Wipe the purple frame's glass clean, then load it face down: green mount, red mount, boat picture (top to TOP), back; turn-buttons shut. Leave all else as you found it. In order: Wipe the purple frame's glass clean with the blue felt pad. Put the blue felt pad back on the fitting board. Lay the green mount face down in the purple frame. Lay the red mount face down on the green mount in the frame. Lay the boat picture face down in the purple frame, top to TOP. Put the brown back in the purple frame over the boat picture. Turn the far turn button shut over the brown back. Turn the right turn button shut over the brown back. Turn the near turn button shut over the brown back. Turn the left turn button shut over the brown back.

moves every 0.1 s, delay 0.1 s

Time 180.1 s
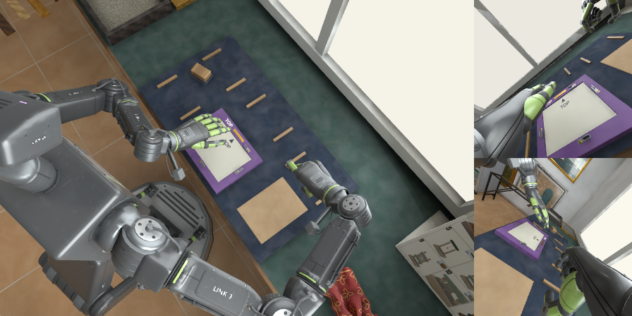C572 R535730307484596523444472578031t516515607i516578608m506544574r490540566l479539560e513684222 L468737336517598511419521444004t555404583i528368608m504401627r484388618l462392597e395725373

Lt485510504i500510505r503530444l505541452
Lt492503498i500507503l504508469
Lt497503500m500500494l503499489
Lt500503502m500499495r500499497l502499496
Lt500503502 B493498500
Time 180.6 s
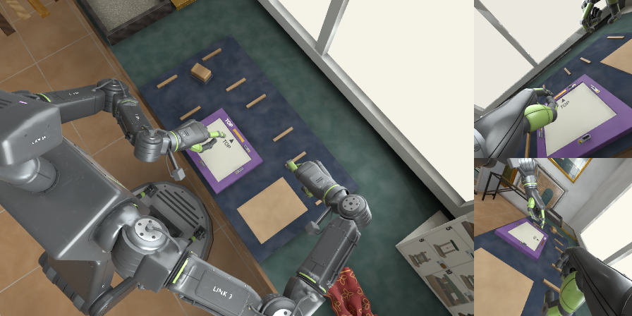C572 R535730307484596523444472578031t516515607i516578608m506544574r490540566l479539560e513684222 L468737336517598511419521444000t533420593i529390621m505461566r490463560l477463557e395725373

Lm500499498 B480493500
B466488500
B456484500
B452483500
B454484500
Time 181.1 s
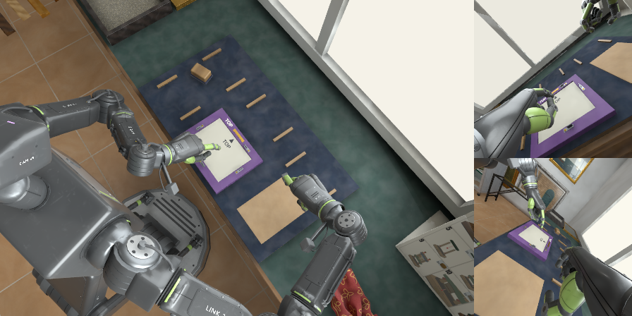C572 R531730294484596522444472578031t516515607i516578608m506544574r490540566l479539560e508683208 L464737323517598511419520444000t533422594i529390621m505460564r490462558l478462554e391725359

L500500505500500500500 B463487500
B478492500
B493497500
R502501506499500500500 L502502506
hold
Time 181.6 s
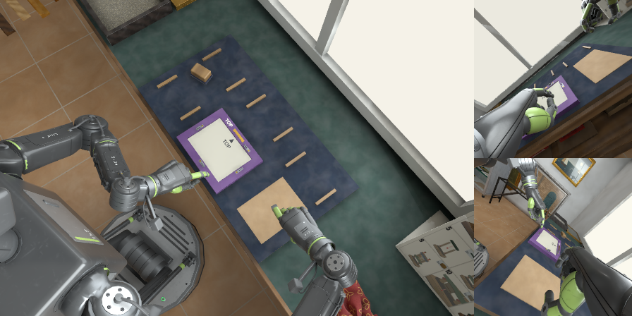C572 R524729276484596523444472578031t516515607i516578608m506544574r490540566l479539560e502684192 L457736305517598512419521445000t533422594i529390621m505460564r490462558l478462554e384725343

hold
hold
hold
hold
hold
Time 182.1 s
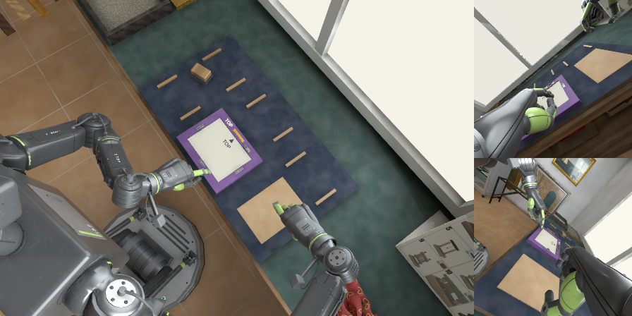C572 R525730277484596523444472578031t516515607i516578608m506544574r490540566l479539560e502683192 L458737307517598512419521445000t533422594i529390621m505460564r490462558l478462554e385725343

hold
hold
R498503499 L509499498499503500500
R498508498 L520499496498506500500
R499511499 L529499496496508501500
